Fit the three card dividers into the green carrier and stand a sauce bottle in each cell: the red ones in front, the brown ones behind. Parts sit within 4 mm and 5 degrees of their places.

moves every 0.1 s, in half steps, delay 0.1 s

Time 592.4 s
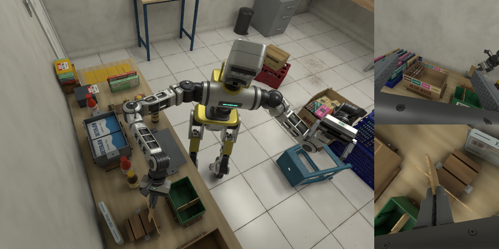C554 R489722302485586452404500529002e458683388 L632646334432507427427505568110e679713381

R560500546502552499500
R561500546502552499500
R562500547500554500500
R562500547500554500500e551480458
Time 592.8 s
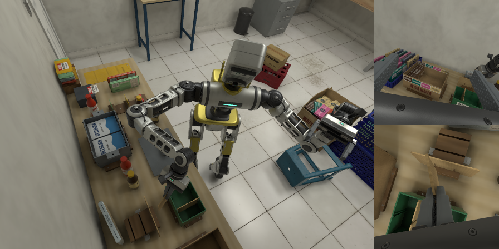C554 R502722312468586461422500562002e466681379 L632646334432507427427505568110e679713381

R561504546499552498500e556470460
R551518541499544498500e550468469
R540532532502534499500e539472479
R521538518502520499500e526480488
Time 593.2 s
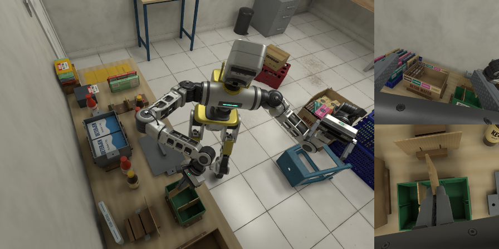C554 R515725322456586475450500587002e476675372 L632646334432507427427505568110e679713381

R508536505e511498494
R500522500e501506497
Re498502501
hold
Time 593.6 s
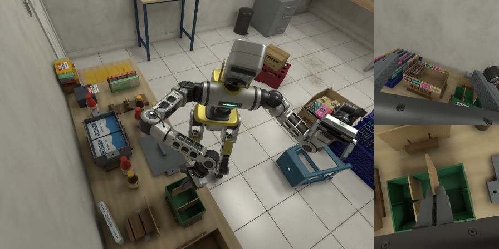C554 R516730323456587477453500588002e478675372 L632646334432507427427505568110e679713381

hold
R498506501
R497514499500498500500
R497524499
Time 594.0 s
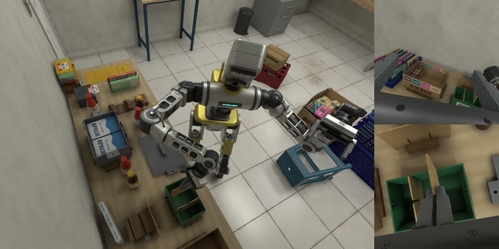C554 R515731323456587476453500588002e477675372 L632646334432507427427505568110e679713381

R499530498
R500536500
R500550500
R497558499
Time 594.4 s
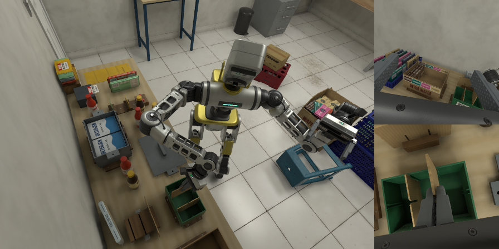C554 R515737323456587476452500588002e478679371 L632646334432507427427505568110e679713381

R498562501
R500556500
R499546498
R499530498
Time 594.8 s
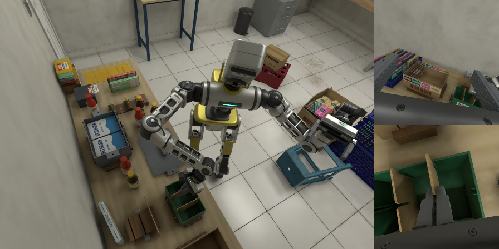C554 R515749323456587476452500588002e478685370 L632646334432507427427505568110e679713381

R497518499
R498508501
R498504501
hold
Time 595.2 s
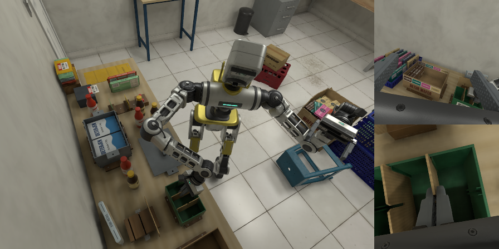C554 R515753323456587476452500588002e478686370 L632646334432507427427505568110e679713381

hold
R499502498500500500518
hold
hold
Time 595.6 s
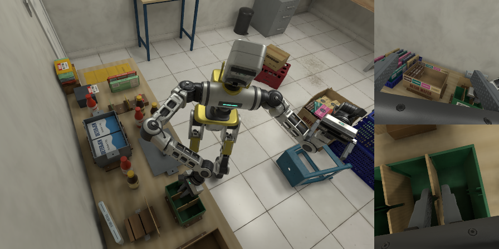C554 R515753322456587476452500588020e478686370 L632646334432507427427505568110e679713381

hold
R501490502
R500472500
R497446499
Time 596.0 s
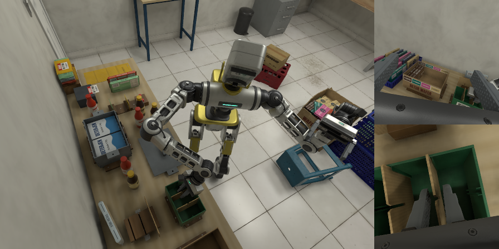C554 R515750323456587476452500588020e478685370 L632646334432507427427505568110e679713381

R497422499e495456508
R491416493500494500510
R481430483500482500500
R472454476500468500500
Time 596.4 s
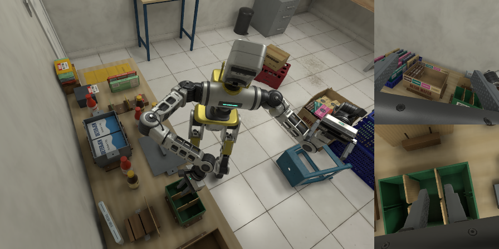C554 R513735321458587473447500585030e475677373 L632646334432507427427505568110e679713381

R470472471500454500500
R471486468500448500500
R469494469500446500500
R464500466500446500500
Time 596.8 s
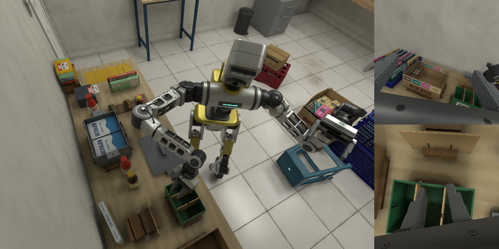C554 R507731314470587460420500561030e466676380 L632646334432507427427505568110e679713381

R464500466500446500500
R464500466500446500500
R464500466498444501500
R463500469498444501500e472508534
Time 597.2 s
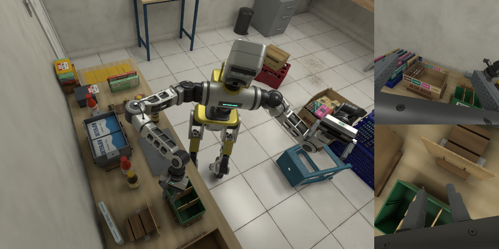C554 R499731307488587451403500525030e458679388 L632646334432507427427505568110e679713381

R463500469500446500500
R465500468500446500500
R466502470500444500500
R466500472500446500500
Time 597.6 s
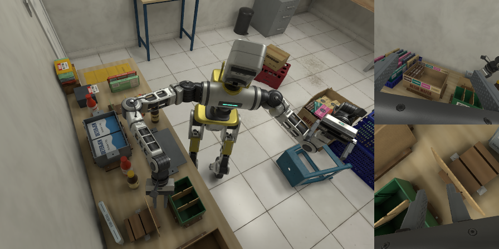C554 R491731301508587451401501485030e455682392 L632646334432507427427505568110e679713381

R467498474498450501500
R475500477498458501500
R482502485501468502500
R488500491501480502500
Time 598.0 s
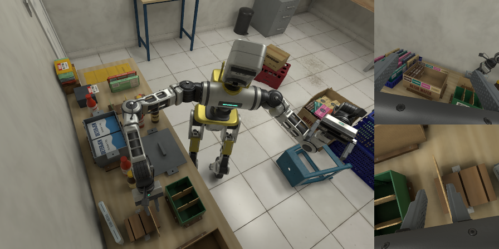C554 R485731296523587455410501456030e456684391 L632646334432507427427505568110e679713381

hold
hold
hold
R500518500
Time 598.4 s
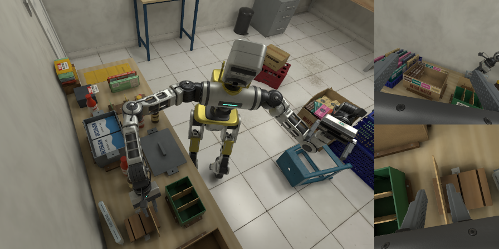C554 R485731296524587456412500453030e456684390 L632646334432507427427505568110e679713381

R500536500
R500560500
R500572500
R500572500
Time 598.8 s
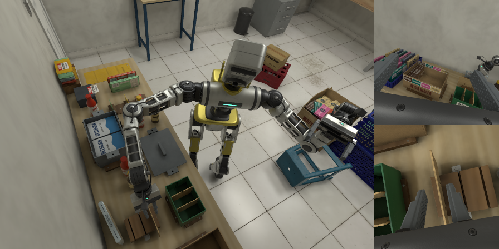C554 R485744295524587456412500453030e456689390 L632646334432507427427505568110e679713381

R500560500
R500540500
R500524500e501502502
R500512500
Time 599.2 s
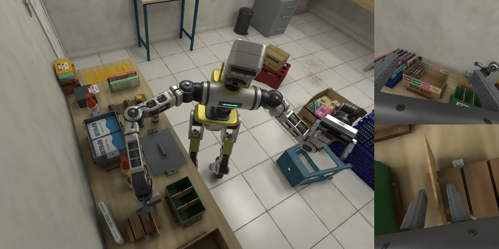C554 R485751296524587456412500453030e456692389 L632646334432507427427505568110e679713381

hold
hold
R498498501500500500470
hold
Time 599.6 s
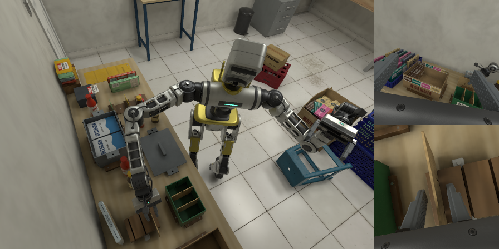C554 R485752296524587456412500453002e456692389 L632646334432507427427505568110e679713381

hold
hold
R500498500
R500484500
R500464500
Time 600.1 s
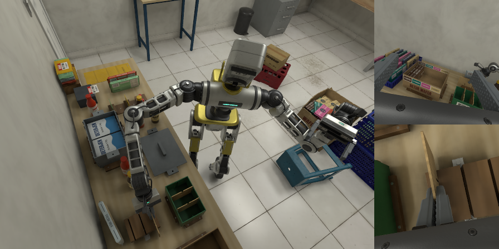C554 R485751296524587456412500453002e456691389 L632646334432507427427505568110e679713381

R500442500
R502428499
R502412499
R505402502
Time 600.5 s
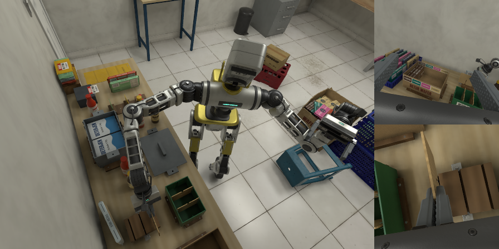C554 R485738295524587456412500453002e456686390 L632646334432507427427505568110e679713381

R526412514
R553436528
R577466540e496474512
R590490548
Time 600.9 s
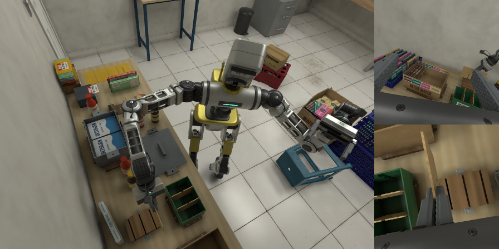C554 R492722299524587456412500453002e455680392 L632646334432507427427505568110e679713381

R595500550
R596502548
R591506545
R582510542
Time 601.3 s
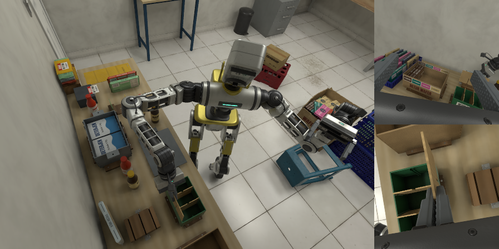C554 R513722310523587456412500453002e456678391 L632646334432507427427505568110e679713381

R553518529
R526526514
R508520505
R503508501
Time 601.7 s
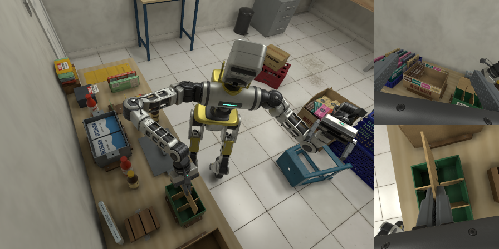C554 R522726315524587456412500453002e457679389 L632646334432507427427505568110e679713381

hold
hold
R497508499
R496516500
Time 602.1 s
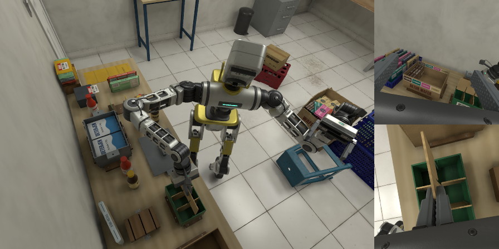C554 R523727315524587456412500453002e457679389 L632646334432507427427505568110e679713381

R496526500
R497532499
R500542500
R500552500
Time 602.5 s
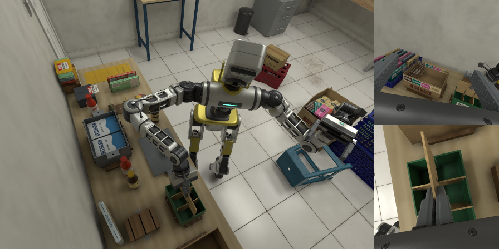C554 R522733315524587456412500453002e457682389 L632646334432507427427505568110e679713381

R500566500e500520496
R500584500e507520489
R501566497
R500552500
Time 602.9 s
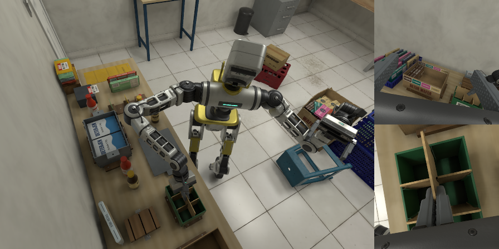C554 R522747315524587456412500453002e458686388 L632646334432507427427505568110e679714381

R500536500
R500522500
R500508500
hold
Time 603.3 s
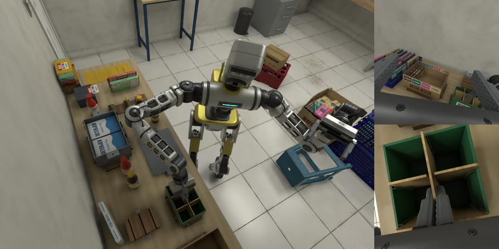C554 R522753315524587456412500453002e458688387 L632646334432507427427505568110e679713381

R500502500
hold
R500502500500500500518
hold
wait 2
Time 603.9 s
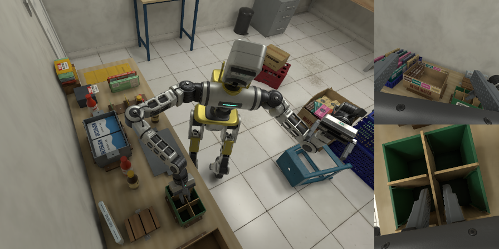C554 R522753315524587456412500453020e458688387 L632646334432507427427505568110e679713381

R500496500
R500484500
R500466500
R500442500
R500422500
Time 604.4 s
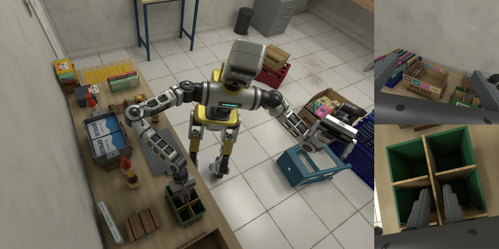C554 R522748315524587456412500453020e457686388 L632646334432507427427505568110e679713381

R500408500
R500402500e497460510
R499406498e502458506
R499418498
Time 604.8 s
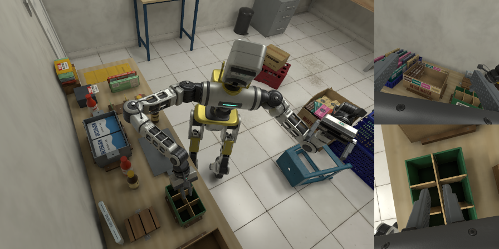C554 R522728315524587456412500453020e457678390 L632646334432507427427505568110e679713381

R502440499
R500460500
R500480500
hold
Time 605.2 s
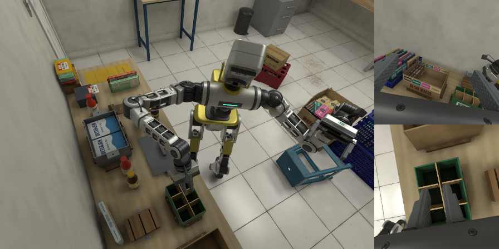C554 R522717315524587456412500453020e458675390 L632646334432507427427505568110e679713381

R500500500
hold
B500500499
B500500493
B500500482
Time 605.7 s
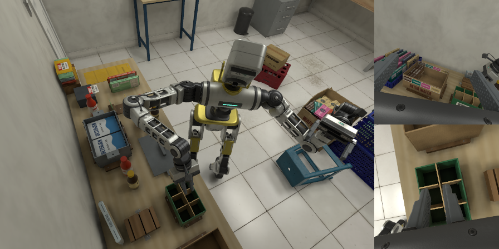C554 R521716315523587456412500453020e458675390 L632646333432507427427505569110e679713381

B500500468
L497500499 B500500456
R498500501 B500500445
R498500501 L497500499 B500500436
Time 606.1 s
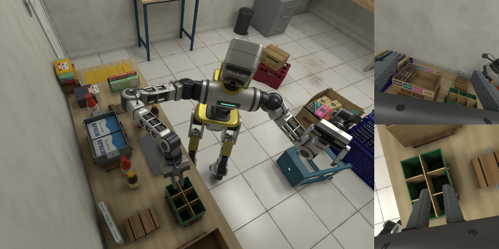C554 R503716324517587453406500467020e452675405 L615646326422507438438505578110e670713368

R496500501 B500500429
B500500425
B500500423
B500500423
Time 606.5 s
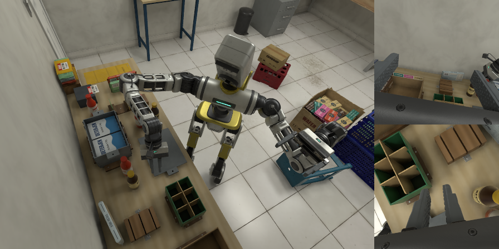C554 R480716340507587451401500486020e446675432 L590646320411507454455505589110e651713348

B500500426
B500500431
B500500439
R502500499 B500500448
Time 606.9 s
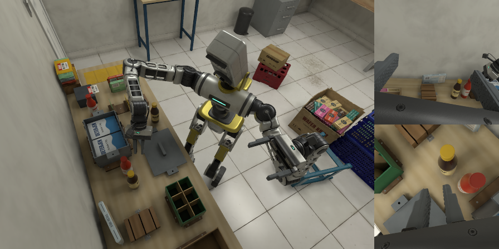C554 R461716361497587450400500506020e446675459 L564646319404507474474505596110e630713334

B500500459
B500500471
R501500497 L502500499 B500500485
R503500497 L504500500
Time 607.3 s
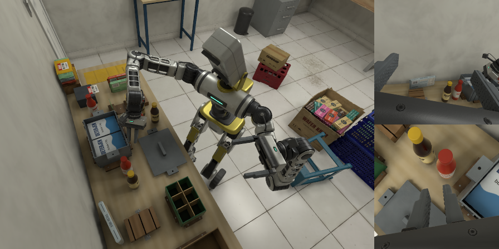C554 R454716372492587451401500515020e448675470 L553646320402507483483505598110e619713329

hold
hold
hold
hold
hold
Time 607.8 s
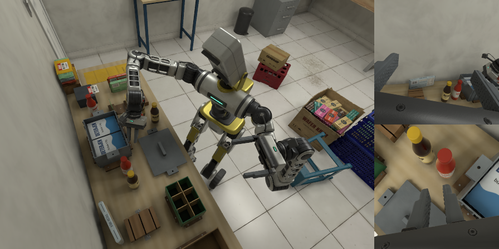C554 R454716371492587451401500515020e448675470 L554646320402507482483505598110e620713329

R494500489498506501540
R487502475498512501540
R480504456496520501534
R473504444494526502500
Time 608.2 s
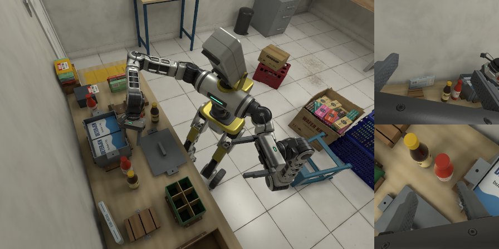C554 R452717366488586450403500524065e449674465 L553646320402507482483505598110e620713329

R469502439492530503500
R470500441492530503500
R477500455494522502500
R485502471496514501500
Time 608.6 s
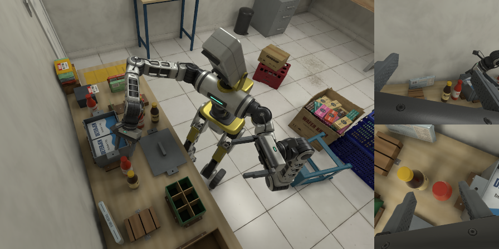C554 R446717354477584450409500542065e450674454 L554646320402507482483505598110e620713329

R491502486498508501500
hold
hold
hold
R500514500
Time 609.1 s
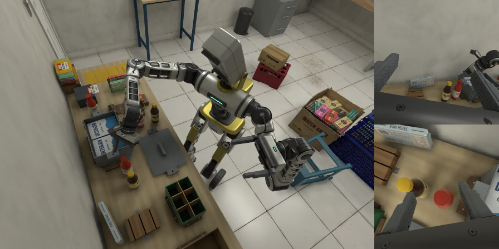C554 R445717353475583450411500546065e451674452 L554646320402507482483505598110e620713329

R500530500
R500548500
R500558500e497516499
R500558500
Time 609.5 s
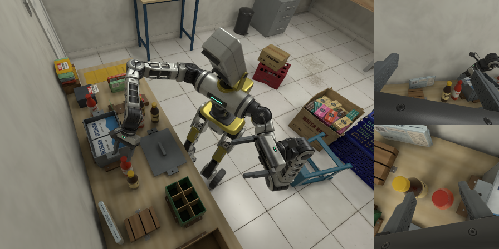C554 R445725353475583450411500546065e450677452 L554646320402507482483505598110e620713329

R500548500
R500534500
R500520500
hold
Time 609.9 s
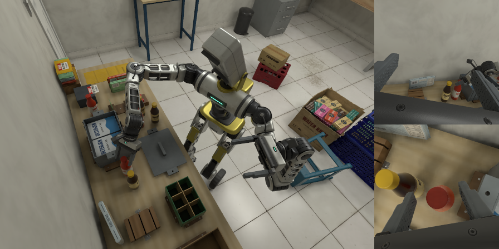C554 R445734353475583450411500546065e450680451 L553646320402507483483505598110e620713329

R500502500
R500500500500500500460
R500500500500500500460
R500500500500500500460
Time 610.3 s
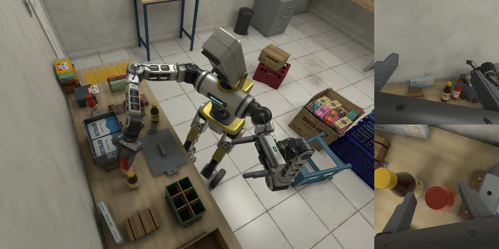C554 R445735353475583450411500546036e450680451 L554646320402507482483505598110e620713329

R500500500500500500471
R500496500
R500480500
R500458500
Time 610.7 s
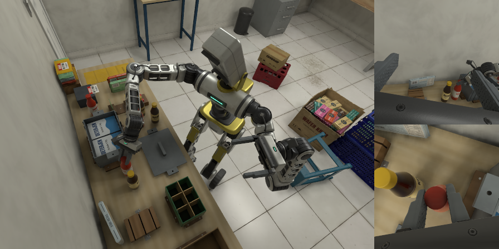C554 R445734353475583451411500546029e450680451 L553646320402507482483505598110e620713329

R499424498
R500402500
R502386499
R504386499
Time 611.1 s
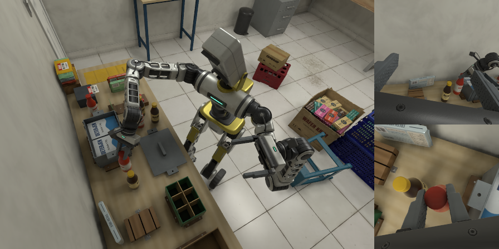C554 R445715353475583451411500546029e451673452 L553646320402507482483505598110e620713329

R511386494e517448489
R523392487500498500500e523448481
R552410472498492501500e526456467
R577438459498484501500e528468455
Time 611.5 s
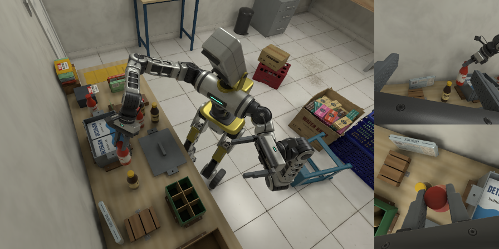C554 R450693350476583450410500543029e455663447 L553646320402507482483505598110e620713329

R593466451500482500500
R600486446500482500500
R603496445498482501500
R606500446498480501500
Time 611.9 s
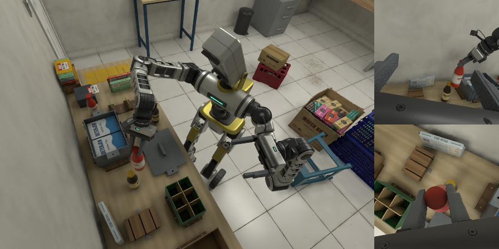C554 R471689339483583447405500531029e462659436 L553646320402507482483505598110e620713329

R604500447500480500500
R603500445500482500500
R603498445500482500500
R604498447498482501500
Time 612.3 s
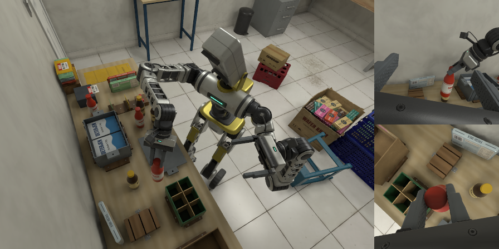C554 R493689327491583446401500517029e473659422 L553646320402507482483505598110e620713329

R603498449498482501500
R604498447500482500500
R604496447500480500500
R604500447498480501500
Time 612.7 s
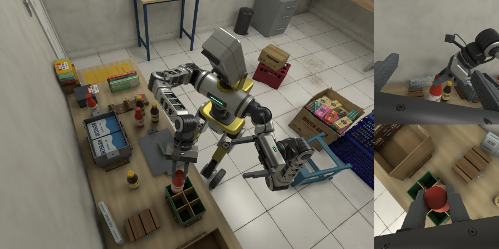C554 R516689315498583445400500503029e488660410 L553646320402507482483505598110e620713329

R598510449498482501500
R592526454500482500500
R563558468
R531580485
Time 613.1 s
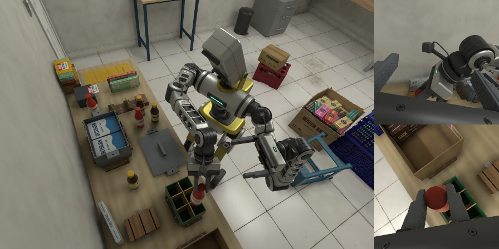C554 R534695306505583445400500491029e505665401 L554646320402507482483505598110e620713329

R505572496
R498550501
R499524503
hold
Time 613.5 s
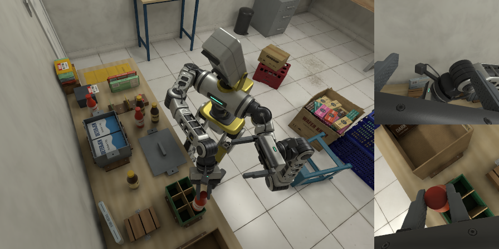C554 R535707305505583445400500492029e502670400 L553646320402507482483505598110e620713329

hold
hold
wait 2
R500506500
R500514500
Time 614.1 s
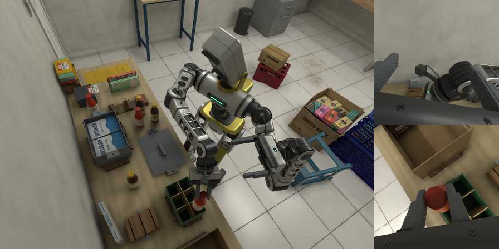C554 R535708305504583445400500492029e502670400 L553646320402507483483505598110e620713329

R500526500
R500532500
R500542500
R500550500
